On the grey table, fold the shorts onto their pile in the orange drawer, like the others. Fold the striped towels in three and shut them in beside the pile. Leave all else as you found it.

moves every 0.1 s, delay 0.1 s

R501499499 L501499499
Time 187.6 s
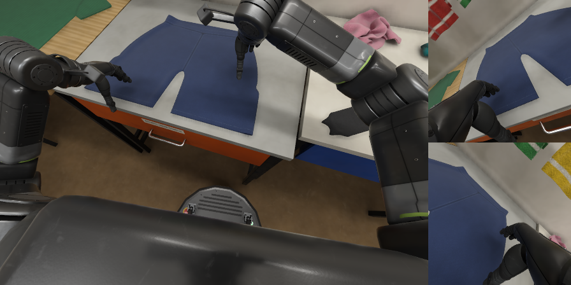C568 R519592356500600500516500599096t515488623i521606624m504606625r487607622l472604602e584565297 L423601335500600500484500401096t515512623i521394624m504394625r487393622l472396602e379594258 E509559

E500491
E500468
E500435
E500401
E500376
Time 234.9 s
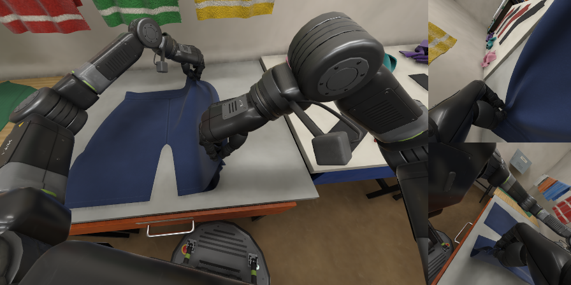C557 R499573289491600500400491500000t516543625i521555627m503552627r487547622l472549610e593567287 L480595386506596527404512476000t516465625i521450626m502452625r487453621l473451610e407565310 E511549

R479484497500499501500 L493495497504501499500
R487490498 L496497498
R495495499 L499498499501501500500
R501498499
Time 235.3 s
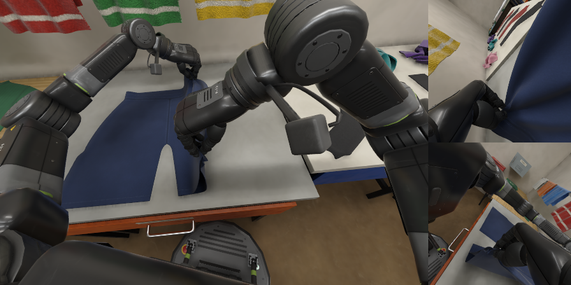C557 R491567289491600500400491499000t516543625i521555627m503552627r487547622l472549610e585562292 L478593386507595531403515478000t516465625i521449626m502452625r487453621l473451610e404566309 E511549

hold
hold
hold
hold
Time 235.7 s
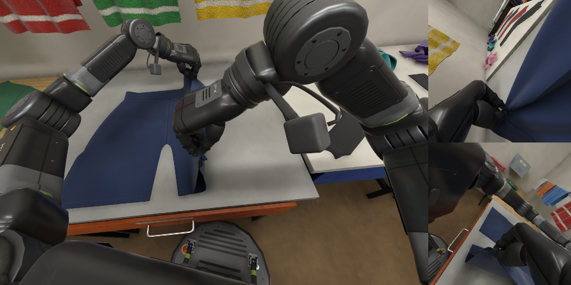C557 R491567289490600500400490499000t516543625i521555627m503552627r487547622l472549610e585562292 L478593386507595532403514479000t516465625i521449626m502452625r487453621l473451610e404566309 E511549

hold
R502499498
hold
hold
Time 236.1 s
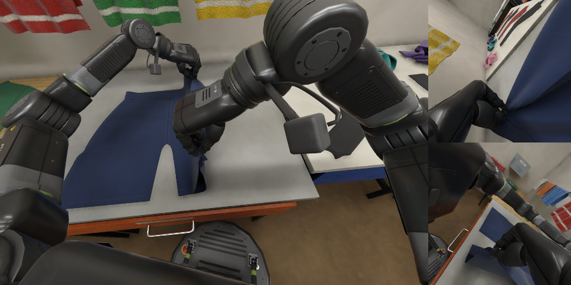C557 R491567289490600500400490499000t516543625i521555627m503552627r487547622l472549610e585562292 L478593386507595532403515479000t516465625i521449626m502452625r487453621l473451610e404566309 E511549

hold
hold
hold
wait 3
B499505500
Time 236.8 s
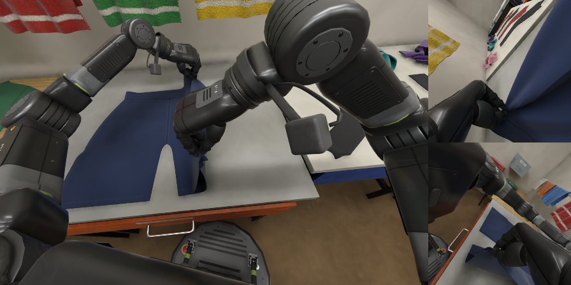C557 R491567289490600500400490499000t516543625i521555627m503552627r487547622l472549610e585562292 L478593386507595532403514479000t516465625i521449626m502452625r487453621l473451610e404566309 E511549

B496515500
R498499499 B492527500
B489537500
B487547501
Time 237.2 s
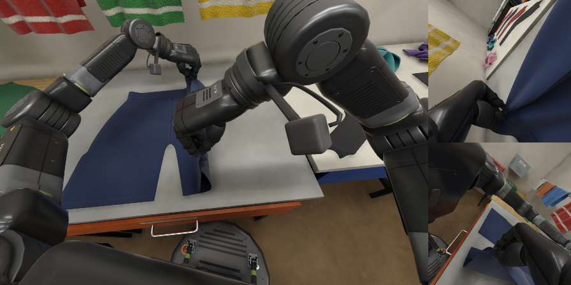C557 R490567288490599500401490499000t516543625i521555627m503552627r487547622l472549610e583562292 L477593386507595531403514479000t516465625i521449626m502452625r487453621l473451610e402566308 E511549

B485554501
B483558500
B483557500
B484557500
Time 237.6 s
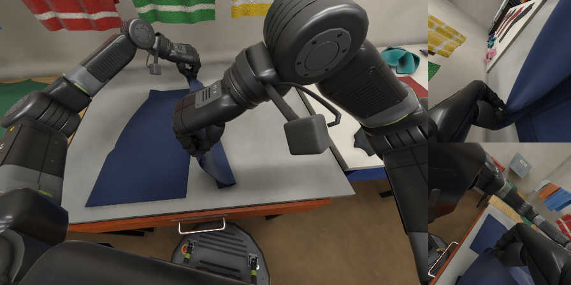C557 R491567289490600500400490499000t516543625i521555627m503552627r487547622l472549610e585562292 L478593386507595532403515479000t516465625i521449626m502452625r487453621l473451610e404566308 E511549

B485552501
L502499499 B487545501
B490535500
B493525500
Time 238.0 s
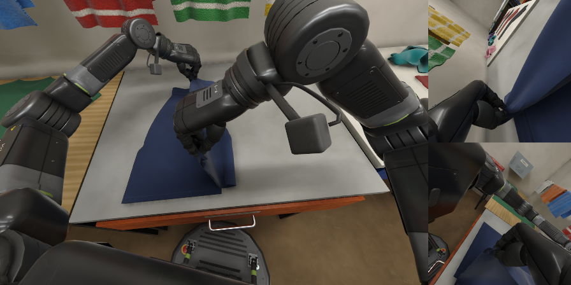C557 R491567289491600500400491499000t516543625i521555627m503552627r487547622l472549610e587562292 L478593386508595531403515479000t516465625i521449626m502452625r487453621l473451610e405566309 E511549

B496513500
hold
hold
hold
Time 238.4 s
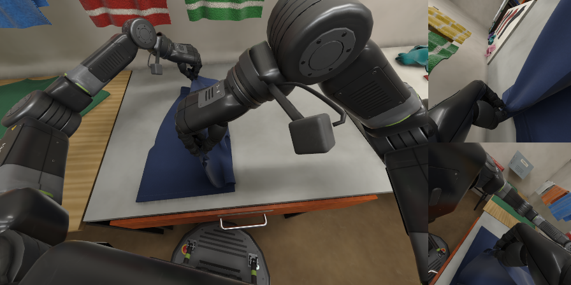C557 R492567289490600500400490499000t516543625i521555627m503552627r487547622l472549610e587562291 L479593386507595532403515479000t516465625i521449626m502452625r487453621l473451610e405566309 E511549

hold
hold
hold
hold
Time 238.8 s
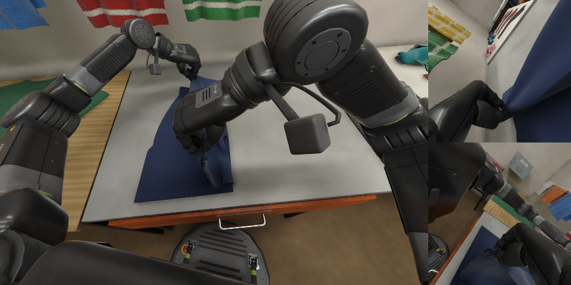C557 R491567289490600500400490499000t516543625i521555627m503552627r487547622l472549610e585562292 L478593386507595532403515479000t516465625i521449626m502452625r487453621l473451610e404566308 E511549

hold
hold
hold
R491499498500499498500 L498499498501502497500
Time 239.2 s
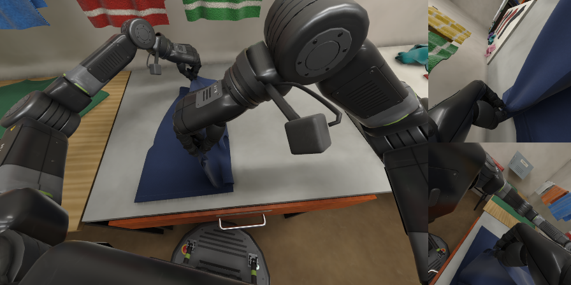C557 R491567289490600500400490499000t516543625i521555627m503552627r487547622l472549610e585562292 L478593386507595532403514479000t516465625i521449626m502452625r487453621l473451610e404566308 E511549

R483500497500499496500 L496500498502504494500
R478500496501498495500 L494501499502505492500
R479501496501498495500 L494501499502505492500
R480501496500498495500 L495500499502505492500
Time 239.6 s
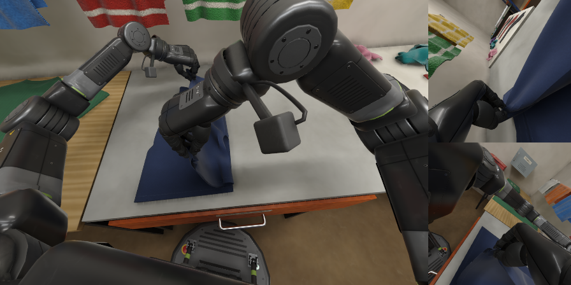C557 R485567288495600500400495497000t516543625i521555627m503552627r487547622l472549610e579559295 L477594385516593533404522484000t516465625i521449626m502452625r487453621l473451610e402568307 E511549

R482502496500499495500 L495501499502505493500
R482503496501499495500 L496501499502505493500
R482503496501499495500 L496502499502505492500
R483503496501498495500e482485503 L496502499502505492500
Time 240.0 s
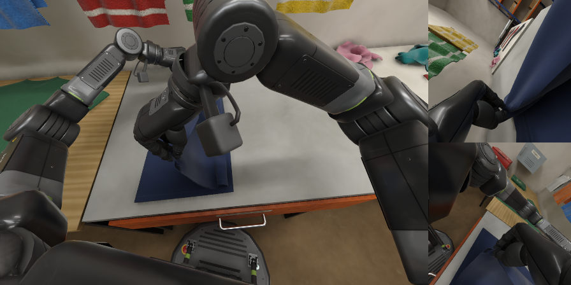C557 R477569287503600500400503495000t516543625i521555627m503552627r487547622l472549610e569554297 L475594385528590533406532492000t516465625i521449626m502452625r487453621l473451610e400572305 E511549

R484504497500498496500e486478501 L496502499502505492500
R485505497500499496500e488476500 L496502499501505493500
R485506496501499496500e486477500 L497503499500504493500
R485508496501499496500e485478499 L497503499499503494500
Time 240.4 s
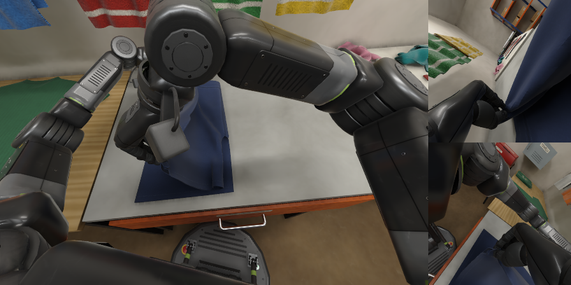C557 R470571286510600501401510493000t516543624i521555627m503552627r487547622l472549610e562546298 L473596386540585533410543499000t516465625i521449626m502452625r487453621l473451610e401577303 E511549

R486511497500499496500e485479498 L497503499498502494500
R487513497500499495500e483480497 L497502499498502494500
R487516497501500495500e482483497 L498505499497503494500
R487519498501500496500e482486497 L498504500498502494500
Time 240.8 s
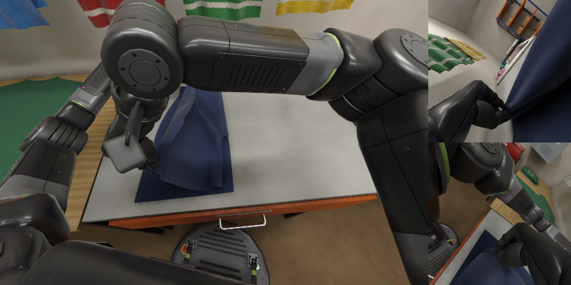C557 R464576285517599501402517491000t516543624i521555627m503552627r487547622l472549610e556537297 L472598385549582529414551501000t516464625i521449626m502451625r487453621l473451610e402580303 E511549

R488522497501499496500e481494498 L498505499498502494500
R488523497501499496500 L498505499498502495500
R488525497501499496500 L497506499498503495500
R489527498500500496500 L498506499498503494500
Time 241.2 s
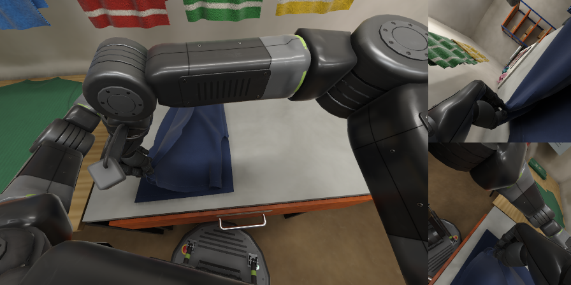C557 R459585285524597503403524491000t516543624i521555627m503552627r487547622l472549610e548535297 L471600386557578525419558502000t516464625i521449626m502451625r487453621l473451610e405582304 E511549

R490529498500500496500 L498506500498502494500
R490530497501499495500 L498507500497502494500
R491528497501499496500 L499506500498502495500
R495517498501500497500 L500503499499502497500
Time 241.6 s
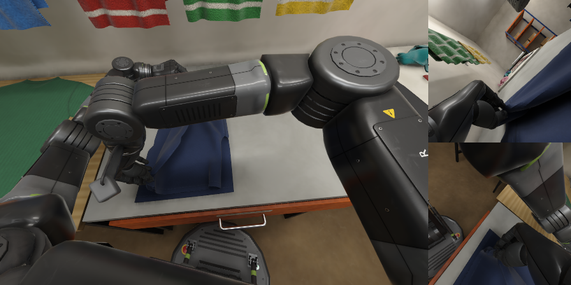C557 R455598285530595503405530490000t516543624i521555627m503552627r487547622l472549610e540540297 L470603386564574520424565503000t516464625i521449626m502451625r487453621l473451610e409584305 E511549

R499506499
L501498499500500500500
hold
hold
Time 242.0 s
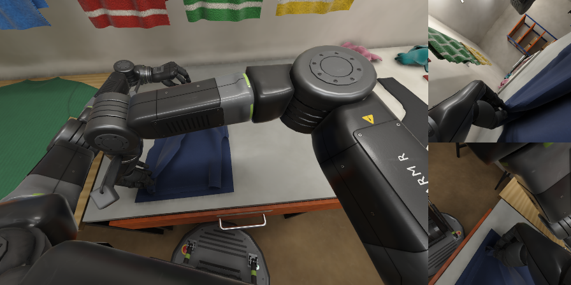C557 R453602285533594504406533490000t516543624i521555627m503552627r487547622l472549610e537542296 L470604386567572518426567503000t516464625i521449626m502451625r487453621l473451610e411585306 E511549

hold
hold
R501503498500500501500 L501501498
R501508497500500502500e503511502 L500503498
R501510497500500503500e504517503 L500504498
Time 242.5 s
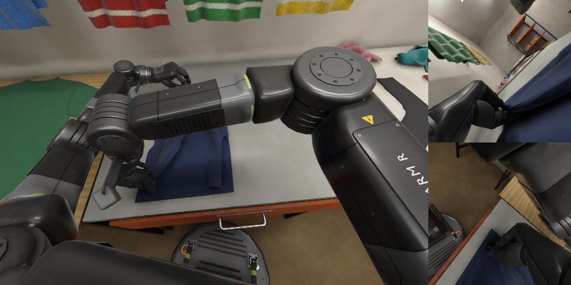C557 R453603284532595504406532490000t516543624i521555627m503552627r487547622l472549610e537542296 L470605386567572518426567503000t516464625i521449626m502451625r487453621l473451610e411585306 E511549

R501510498e503518502 L500504498
R501510498500500502500e502518501 L500504498
R501509497499500502500e503516501 L500503498
R501506497e502511501 L501502498
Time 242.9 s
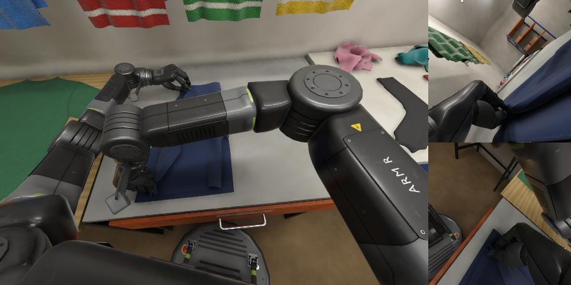C557 R453608284529596503405529490000t516543624i521555627m503551627r487547622l472549610e539549297 L470607385567572518426567503000t516464625i521449626m502451625r487453621l473451610e411586305 E511549

L501500498
hold
hold
hold
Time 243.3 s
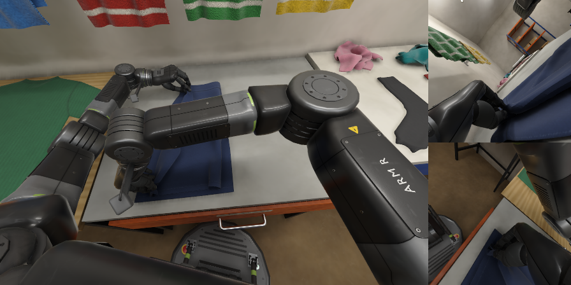C557 R453609283528596503405528490000t516543624i521555627m503551627r487547622l472549610e540551297 L470607385567572518426567503000t516464625i521449626m502451625r487453621l473451610e410586305 E511549

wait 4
Rt504534481i498477490m502489493r500503501l499503500 L502498499t504463481i497522489m503507495r500497501l499498500
Rt501510494i500497498m501506499r499512501l497513502 Lt501485493i499501498m502493499r499487502l497486502
Rt499480500i500517500m501519499r498531502l498527501 Lt499514500i500477501m501472502r498471501l498472501
Rt498468501i499526499m501528499r499529501l500528500 Lt498527501i499473500m500471500r499468500l500474500
Rt499466500i499526498m501523498r501517499 Lt499531501i499477499m501477499r501480499l503479498
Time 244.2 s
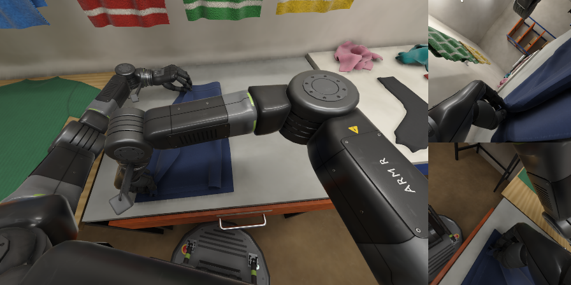C557 R453609283528596503405528490003t516541623i521558627m503559626r486561623l470562611e540551297 L470607385567572518426567503006t516462623i521442626m504440626r486439623l470436612e411586305 E511549

Rt500483500i500514499m501513499r502509498l501510498 Lt499516500i500487498m501490498r502491499l502490498
Ri500504499l502505499 Lt500503499i500495499r501498499
Rt500501500m500501500 Lt500499500m499500500
Ri500499500 Lm500501500
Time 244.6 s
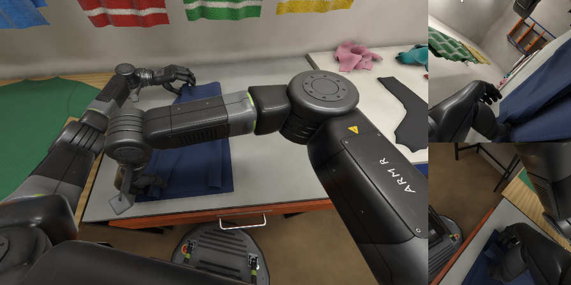C557 R453609283528596503405528490057t515511625i521583625m504582625r487581622l472583610e540551297 L470607385567572518426567503056t515489624i521418625m504418625r487418622l472416609e411586305 E511549

hold
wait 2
R500498499 L499498498
R499497499501500501500 L497497498
R499495499 L495495498
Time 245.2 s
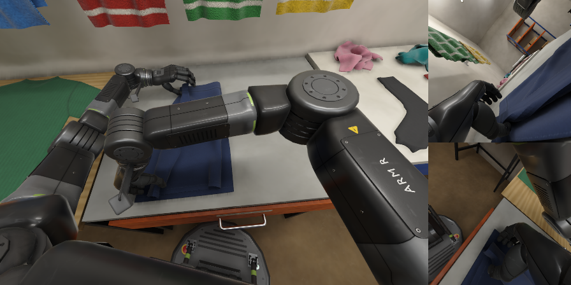C557 R453609283528596503405528490055t515512624i521582625m504582625r488582622l473584609e539551297 L469607385567572518426567503055t515488624i521418625m504418625r487418622l472416609e410586305 E511549

R499495499500500501500 L495494498
R499495499 L495494498
R498495499500500501500 L495495498
R498495498 L495495499
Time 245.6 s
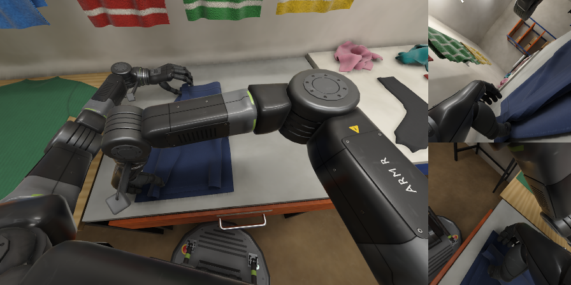C557 R452607283527596503404527490055t515512624i521582625m504582625r488582622l473584609e539551297 L467606385567572518426567503055t515488624i521418625m504418625r487418622l472416609e409585304 E511549

R498495499500500501500 L495495499
R499496499 L496495498
R500497499 L498497498
hold
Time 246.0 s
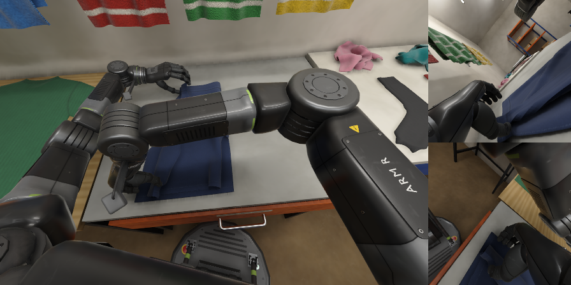C557 R451606283526597503404526490055t515512624i521582625m504582625r488582622l473584609e539550297 L465604384567572518426567503055t515488624i521418625m504418625r487418622l472416609e408585304 E511549

hold
hold
R507481501500501504500 L489486493501497504500e480492492
R514465503500502507500e524482503 L477474488502495509500
R518465504500502508500e530476502 L475473486502494511500
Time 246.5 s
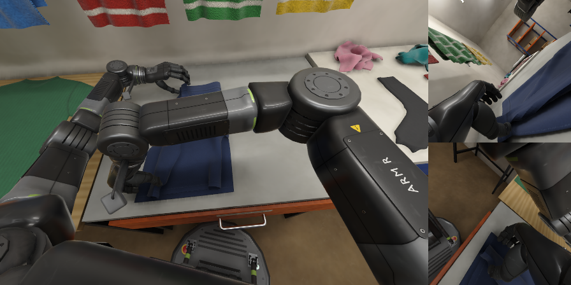C557 R452603283524597502403524490055t515512624i521582625m504582625r488582622l473584609e541549297 L463603384565573519425566502055t515488624i521418625m504418625r487418622l472416609e405584302 E511549

R519478503499502507500e530485501 L482481487501495510500
R522489504499503505500 L487489489500497507500
R524495505499504503500 L489493490499498506500
R525498505500504502500 L491495490499499505500
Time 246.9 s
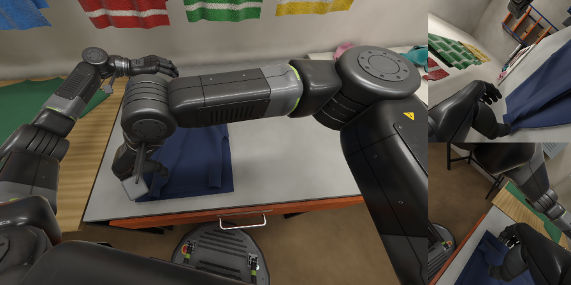C557 R459593286514599501401514494055t515512624i521582625m504582625r488582622l473584609e554543299 L454596380553581525416555498055t515488624i521418625m504418625r487418622l472416609e393578296 E511549

R527498505500504502500 L491494490499498505500
R529498505500504502500 L492494489498498504500
R530498505500504502500 L493495489498499504500
R532498506500504502500 L494496489498499505500
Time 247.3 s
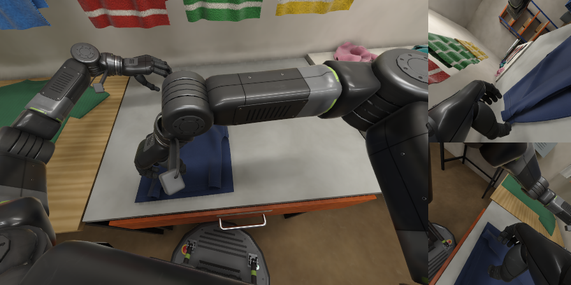C557 R470593288511599500401511500055t515512624i521582625m504582625r488582622l473584609e567544297 L450594376546585524413549495055t515488624i521418625m504418625r487418622l472416609e388575292 E511549

R535498506500504502500 L495496489498499505500
R537498506500504502500 L495495489499498505500
R539499506500504502500 L496496488499498505500
R541499506500504502500 L497497488498498505500
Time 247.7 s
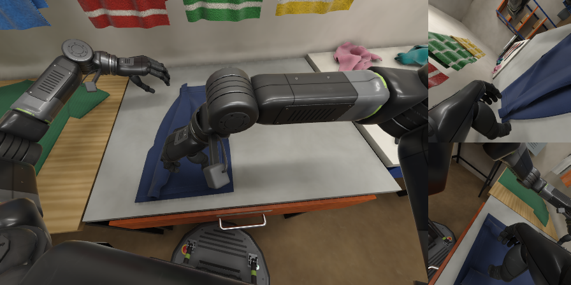C557 R484592291507600500400507506055t515512624i521582625m504582625r488582622l473584609e583547293 L447593371540589523410542492055t515488624i521418625m504418625r487418622l472416609e384573289 E511549

R543499506500504502500 L498497488498499505500
R544499507500504502500 L499497488499499505500
R547499507500504501500 L500497487499499505500
R549499507500504501500 L501498487498498504500
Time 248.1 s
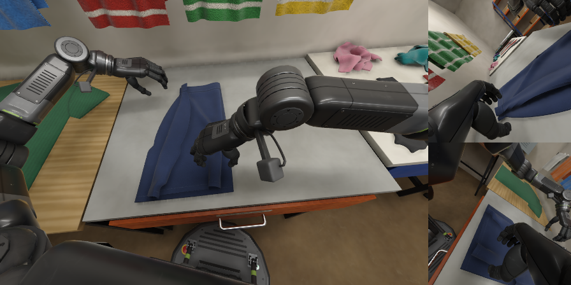C557 R501592294504600500401504512055t515512624i521582625m504582625r488582622l473584609e601550284 L445592367533592522407535489055t515488624i521418625m504418625r487418622l472416609e380570286 E511549

R550499507500503502500 L501498487498498504500
R553499508500504502500 L502498487498499505500
R550499507500504502500 L503498488499499505500
R533499504 L502498492499499503500
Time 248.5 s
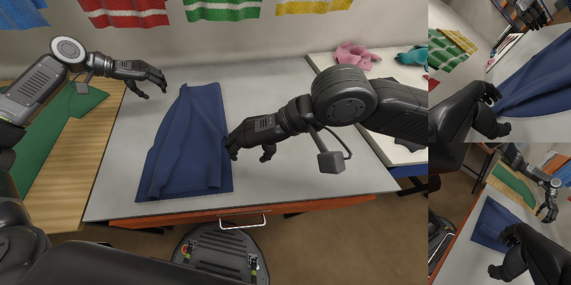C557 R522592298501600500402501517055t515512624i521582625m504582625r488582622l473584609e618554268 L445592362526595520405529486055t515488624i521418625m504418625r487418622l472416609e378568283 E511549

hold
R501499500
hold
L501499499
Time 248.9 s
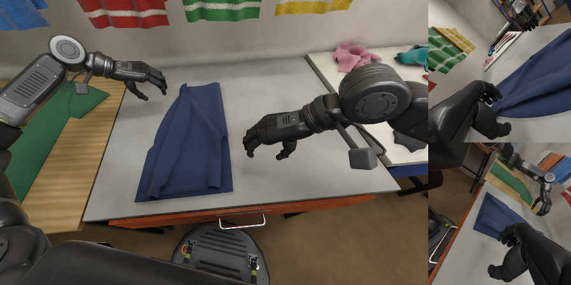C557 R530592299500600500402500519055t515512624i521582625m504582625r488582622l473584610e623555262 L445592360523595519405526485055t515488624i521418625m504418625r487418622l472416609e377567283 E511549

L508498491499501502500t500506500i500495500m500494500r500494500l500494500
L518499478498503506500t500511500i500489500m500488500r500489500l501492499
L524500469496504509500t500516500i500485500m500484500r500485500l501490497
L525501468495504511500t500517499i500486500m500483500r500484500l500490495
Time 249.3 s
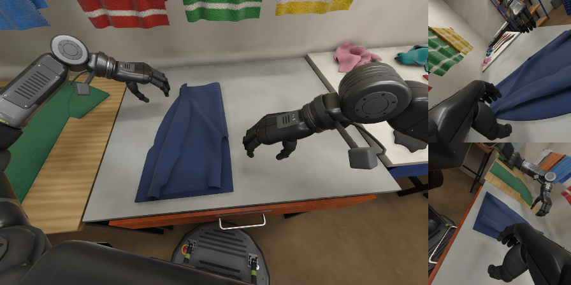C557 R530592299500600500402500519055t515512624i521582625m504582625r488582622l473584610e623555262 L449592356520596517404523486066t515494625i521412625m504413625r487412622l472410609e377566283 E511549

L524502470495504511500t500513498i500490499m500487500r500486500l500492496
L522504473495504510500i500493499r500492500l499493497
L520505475495504510500l499494497
L517506478495504510500l499493497e509497514
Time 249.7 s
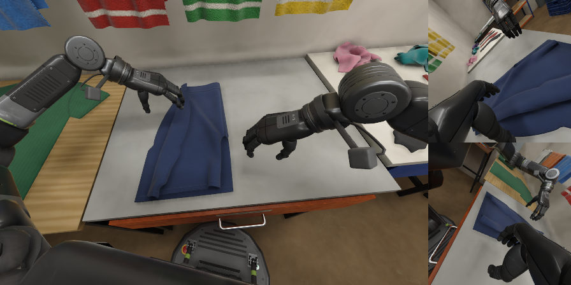C557 R530592299500600500402500519055t515512624i521582625m504582625r488582622l473584610e623555262 L457594344506599510401507491096t515511623i521397625m504395625r487394622l473403606e379566286 E511549

L514507482495504510500l499495497e511499515
L512508485495505510500
L510510488496504508500
L507514491497503506500
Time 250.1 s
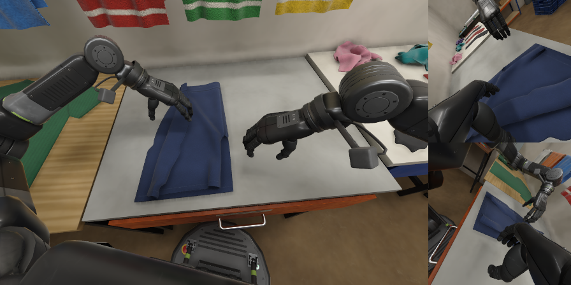C557 R530592299500600500402500519055t515512624i521582625m504582625r488582622l473584610e623555262 L463597336492600503400492497096t515512623i521394624m504394625r487393622l472396602e383566292 E511549

L504520493498502504500l500501501
L502529495
L501526497l501500500
L500514498l500499500
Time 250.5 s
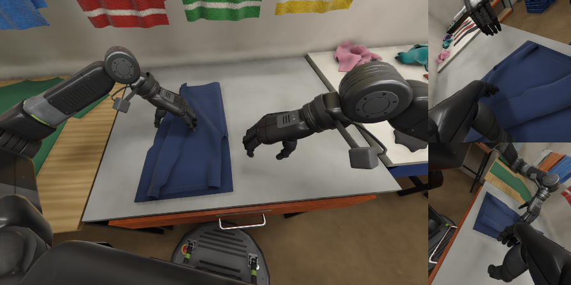C557 R530592299500600500402500519055t515512624i521582625m504582625r488582622l473584610e622555262 L465606333485599500401485500096t515512623i521394624m504394625r487393622l472396602e385569293 E511549

hold
hold
hold
hold
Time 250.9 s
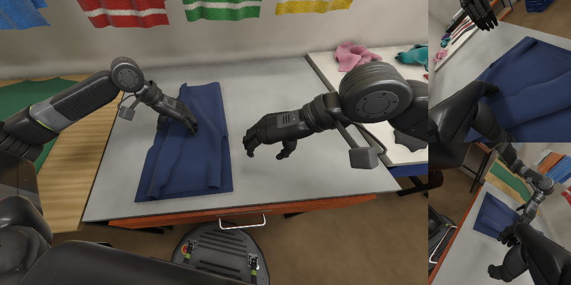C557 R530592299500600500402500519055t515512624i521582625m504582625r488582622l473584610e623555262 L465610333485599500401485500096t515512623i521394624m504394625r487393622l472395602e385570293 E511549

hold
L500499500
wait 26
L494499499
L487499499
L483499498
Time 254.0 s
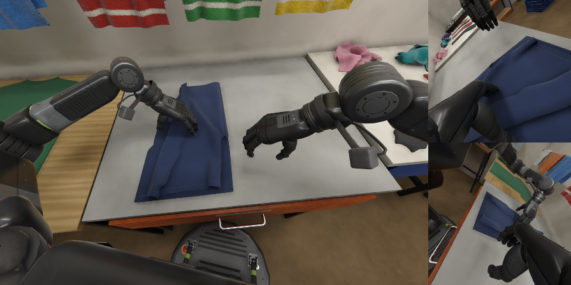C557 R530592299500600500402500519055t515512624i521582625m504582625r488582622l473584610e622555262 L464610333485599500401485500096t515512623i521394624m504394625r487393622l472395602e385570292 E511549

L484499498
L485498499
L485498500
L484499499
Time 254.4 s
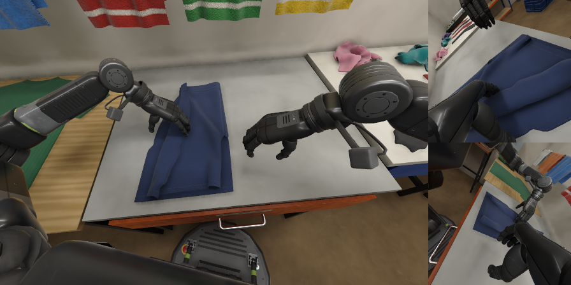C557 R530592299500600500402500519055t515512624i521582625m504582625r488582622l473584610e623555262 L456610333485599500401485500096t515512623i521394624m504394625r487393622l472395602e380568287 E511549

L484499498
L484499498
L484499499
L485499499
